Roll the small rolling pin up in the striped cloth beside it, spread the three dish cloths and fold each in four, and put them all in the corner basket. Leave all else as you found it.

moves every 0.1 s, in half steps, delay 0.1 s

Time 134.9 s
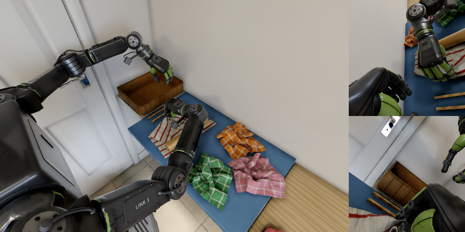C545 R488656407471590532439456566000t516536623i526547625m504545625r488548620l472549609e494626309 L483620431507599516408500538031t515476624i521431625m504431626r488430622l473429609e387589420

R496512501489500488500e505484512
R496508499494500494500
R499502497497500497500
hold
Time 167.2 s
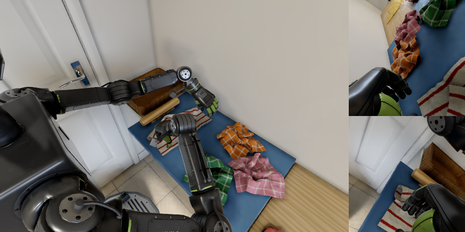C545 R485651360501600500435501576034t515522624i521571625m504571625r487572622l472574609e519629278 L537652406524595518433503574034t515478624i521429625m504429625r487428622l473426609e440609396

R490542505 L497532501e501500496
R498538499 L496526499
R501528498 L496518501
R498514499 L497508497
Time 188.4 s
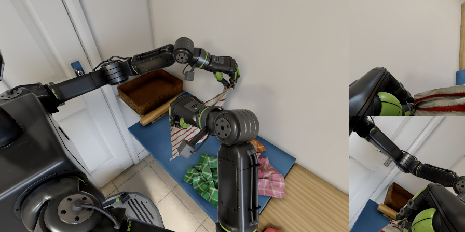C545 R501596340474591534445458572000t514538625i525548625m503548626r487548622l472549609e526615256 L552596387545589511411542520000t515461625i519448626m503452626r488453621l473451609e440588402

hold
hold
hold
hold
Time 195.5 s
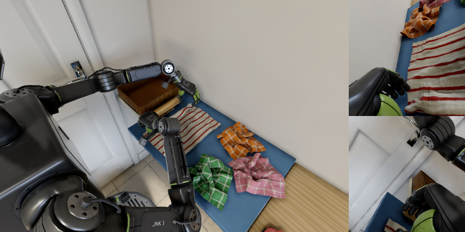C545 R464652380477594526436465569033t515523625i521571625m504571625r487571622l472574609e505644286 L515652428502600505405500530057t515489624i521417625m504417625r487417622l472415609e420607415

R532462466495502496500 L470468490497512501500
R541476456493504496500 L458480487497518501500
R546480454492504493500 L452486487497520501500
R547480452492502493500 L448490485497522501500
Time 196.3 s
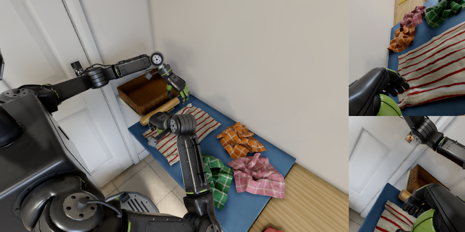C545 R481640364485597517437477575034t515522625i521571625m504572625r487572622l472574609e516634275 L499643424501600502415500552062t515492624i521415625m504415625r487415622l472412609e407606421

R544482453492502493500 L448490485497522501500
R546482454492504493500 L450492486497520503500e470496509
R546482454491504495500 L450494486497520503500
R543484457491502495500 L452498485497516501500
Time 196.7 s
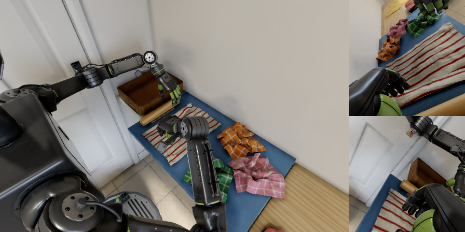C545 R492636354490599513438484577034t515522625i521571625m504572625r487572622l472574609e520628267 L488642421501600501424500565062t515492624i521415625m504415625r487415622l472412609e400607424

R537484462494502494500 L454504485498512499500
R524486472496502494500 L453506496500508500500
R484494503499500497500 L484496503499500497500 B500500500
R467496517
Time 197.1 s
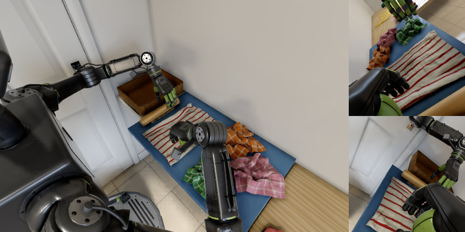C545 R503634344493599509440489579034t515522625i521571625m504572625r487572622l472574609e522623259 L484642416500600501432500574062t515492624i521415625m504415625r487415622l472412609e394607425

hold
R495498503500500500500
L488512519501494504500
L487496502501500498500 B500500500
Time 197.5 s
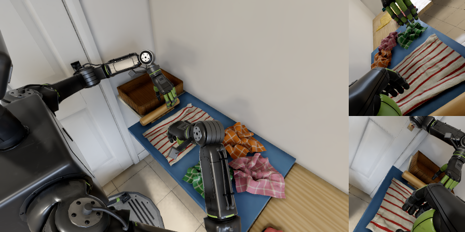C545 R501634346493599509440488579034t515522625i521571625m504572625r487572622l472574609e522624261 L484639415503600500433502574062t515492624i521415625m504415625r487415622l472412609e394607425

L487490494
B500500500
R488494505 L489496503501500498500 B500500500
L495496503
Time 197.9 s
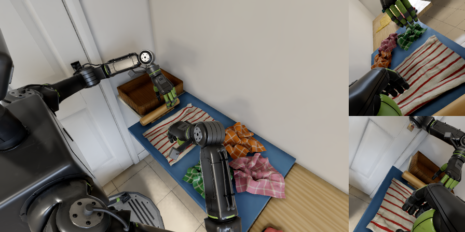C545 R501634345493599509440488579034t515522625i521571625m504572625r487572622l472574609e522624261 L484639414504600500434502575062t515492624i521415625m504415625r487415622l472412609e394607425

L499496502
L505498504
L504498501
hold
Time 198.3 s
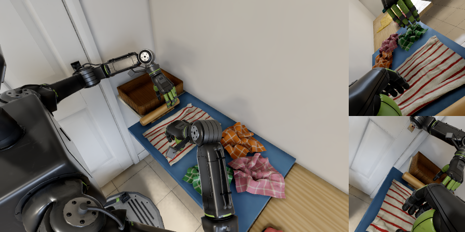C545 R499634346493599509439489579034t515522625i521571625m504572625r487572622l472574609e522624261 L485637413505600501433503574062t515492624i521415625m504415625r487415622l472412609e396607425

hold
hold
L497500501 B500500500
L497498501e508512494
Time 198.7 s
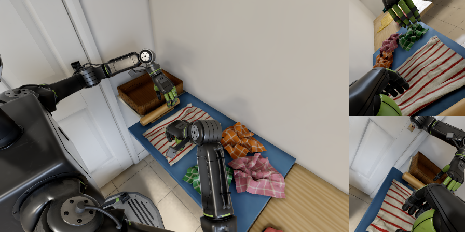C545 R499634346493599509439489579034t515522625i521571625m504572625r487572622l472574609e522624261 L486637413504600500433503574062t515492624i521415625m504415625r487415622l472412609e397607424

Le516534484
Le521552475
L493500502e524552472
L492500504e498486506
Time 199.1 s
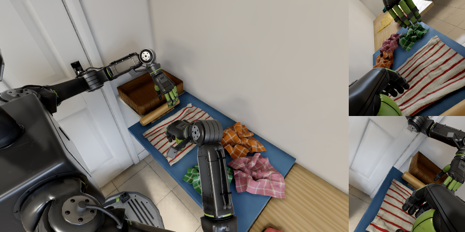C545 R500634346493599509439489579034t515522625i521571625m504572625r487572622l472574609e522624261 L486637413505600501433503574062t515492624i521415625m504415625r487415622l472412609e400612422

hold
hold
hold
R498498499
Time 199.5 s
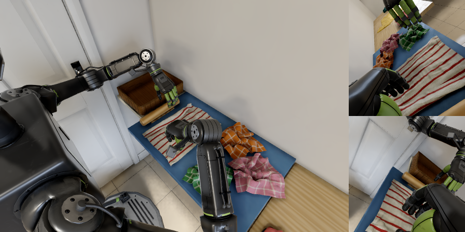C545 R499634346493599509439489579034t515522625i521571625m504572625r487572622l472574609e522624261 L486637413504600500433503574062t515492624i521415625m504415625r487415622l472412609e399610423

L499498496
L511496487
L526494472
L541494463499500502500
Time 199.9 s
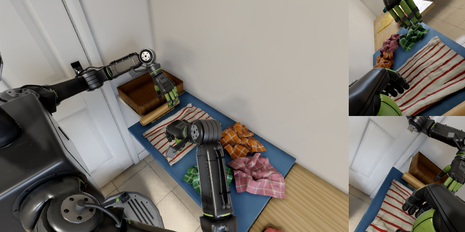C545 R499634346493599509439489579034t515522625i521571625m504572625r487572622l472574609e522624261 L487636411504600500433503574062t515492624i521415625m504415625r487415622l472412609e402610422

L551492453501500504500
L551490451
L549490451
L549490453499500502500
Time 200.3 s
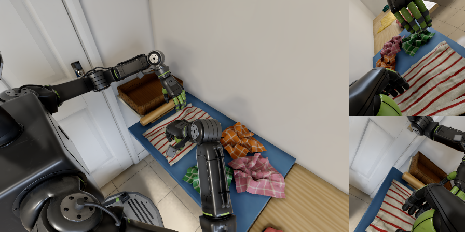C545 R499634346493599509439489579034t515522625i521571625m504572625r487572622l472574609e522624260 L497635403502600500433501574062t515492624i521415625m504415625r487415622l472412609e411609419

L543492457
L533494469502498501500
L519496481
L505496491500500500500
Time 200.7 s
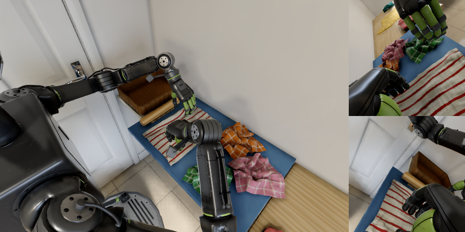C545 R499634346493599509439489579034t515522625i521571625m504572625r487572622l472574609e522624260 L506634394500600500433500574062t515492624i521415625m504415625r487415622l472412609e421607414

hold
hold
hold
hold
hold
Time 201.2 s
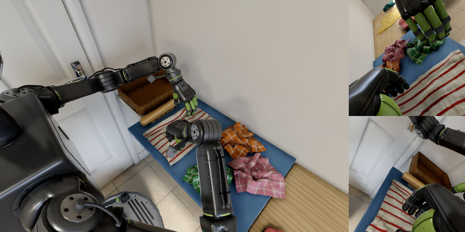C545 R499634346493599509439489579034t515522625i521571625m504572625r487572622l472574609e522624260 L507634393500600500433500574062t515492624i521415625m504415625r487415622l472412609e422607414

L498498499e507512492
Le513530479
Le519542468
Le522540465
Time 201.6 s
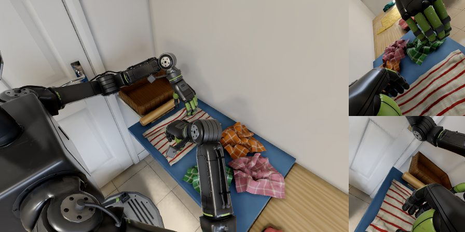C545 R499634346493599509439489579034t515522625i521571625m504572625r487572622l472574609e522624260 L508634393500600500433500574062t515492624i521415625m504415625r487415622l472412609e424612410

L498498499e522536463
Le523532461
L498496499e526530458
Le527526456
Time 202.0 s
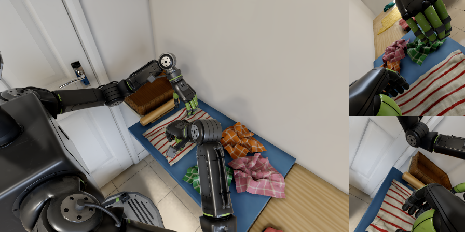C545 R499634346493599509439489579034t515522625i521571625m504572625r487572622l472574609e522624260 L508634393500600500432500574062t515492624i521415625m504415625r487415622l472412609e428618404

Le524522457
hold
hold
hold
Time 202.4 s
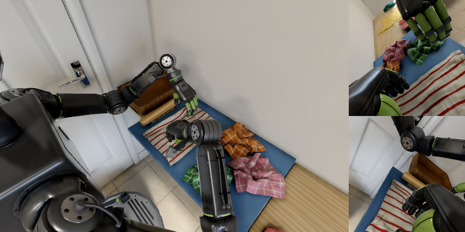C545 R499634346493599509439489579034t515522625i521571625m504572625r487572622l472574609e522624260 L508634393500600500432500574062t515492624i521415625m504415625r487415622l472412609e432623396

L496504501499500497500
L494512500
L492522499497500497500e482512509
L492526498495500496500e474512517
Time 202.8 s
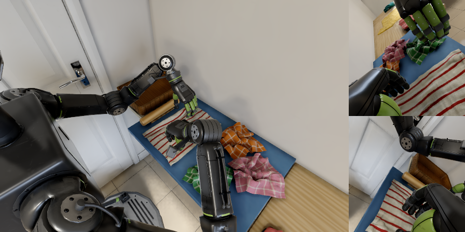C545 R499634346493599509439489579034t515522625i521571625m504572625r487572622l472574609e522624260 L507637393501600499433502574062t515492624i521415625m504415625r487415622l472412609e430625397

L490530499495500496500e471514518
L490532499496500494500e472514516
L492530498496500494500e472510516
L490528497495500496500e474508517
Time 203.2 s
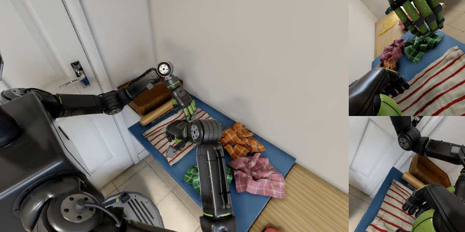C545 R499634346493599509439489579034t515522625i521571625m504572625r487572622l472574609e522624260 L506644393505600496433507574062t515492624i521415625m504415625r487415622l472412609e424628401

L490530499495500496500e474510515
L492530499494500494500e477514505
L492528499494500494500
L490530499495500496500
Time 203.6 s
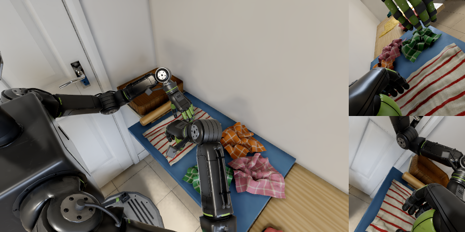C545 R499634346493599509439489579034t515522625i521571625m504572625r487572622l472574609e522624260 L505650392508599491433512573062t515492624i521415625m504415625r487415622l472412609e419631402

L492530499497500497500
L494530500
L496528501
L495528503
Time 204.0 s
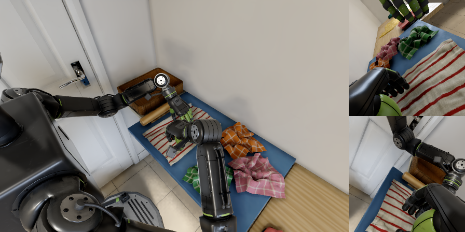C545 R499634346493599509439489579034t515522625i521571625m504572625r487572622l472574609e522624260 L504657392509599490433514573062t515492624i521415625m504415625r487415622l472412609e416634401

L488518511
L482508517
L479502521
L478498522
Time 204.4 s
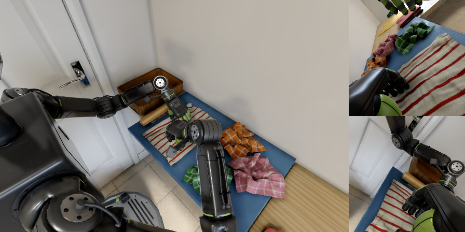C545 R499634346493599509439489579034t515522625i521571625m504572625r487572622l472574609e522624260 L501660395509599490433514573062t515492624i521415625m504415625r487415622l472412609e413635401

L478496524
L476494524
L476492522
L478492522
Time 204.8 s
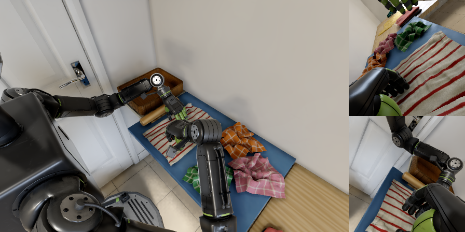C545 R499634346493599509439489579034t515522625i521571625m504572625r487572622l472574609e522624260 L496659401510599490433514573062t515492624i521415625m504415625r487415622l472412609e410635404

L479492521
L479494519
L484494516
L488496511
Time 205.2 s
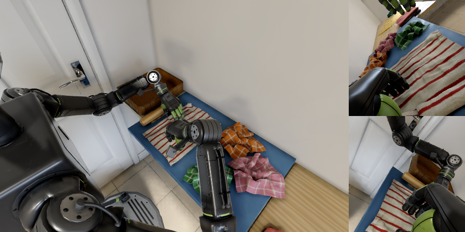C545 R499634346493599509439489579034t515522625i521571625m504572625r487572622l472574609e522624260 L492658405510599490433514573062t515492624i521415625m504415625r487415622l472412609e407634406

hold
hold
hold
L498484499
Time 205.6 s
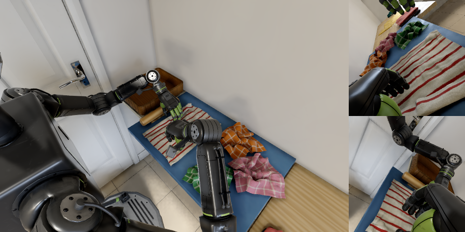C545 R499634346493599509439489579034t515522625i521571625m504572625r487572622l472574609e522624260 L492658405510599490433514573062t515492624i521415625m504415625r487415622l472412609e407634406

L498468499
L498452499
L496448501
L486454510501500503500
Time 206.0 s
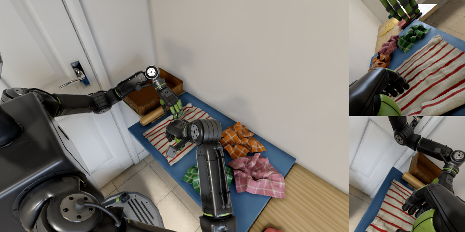C545 R499634346493599509439489579034t515522625i521571625m504572625r487572622l472574609e522624260 L492651405510599490433514573062t515492624i521415625m504415625r487415622l472412609e407633407

L474466521505500504500
L466478529506500506500
L460488533508500507500
L457490537508500507500
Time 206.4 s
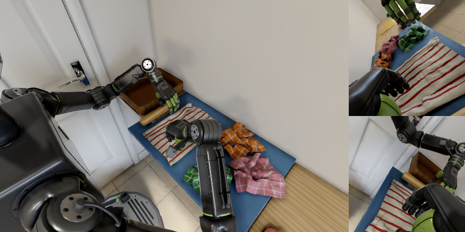C545 R499634346493599509439489579034t515522625i521571625m504572625r487572622l472574609e522624260 L485645411506600495433508574062t515492624i521415625m504415625r487415622l472412609e405628412

L457492537508500509500
L464492526508500507500
L476494517505500504500
L487496508503500503500
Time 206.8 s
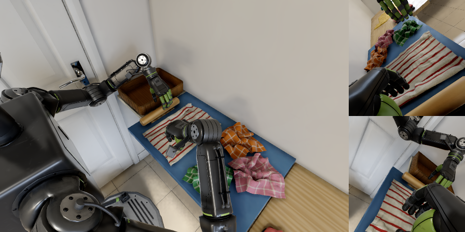C545 R499634346493599509439489579034t515522625i521571625m504572625r487572622l472574609e522624260 L477644418501600500432501574062t515492624i521415625m504415625r487415622l472412609e400627414

hold
hold
hold
hold
R496502499 L512498495500496500500t500493500i500506500m500506500r500506500l500505500
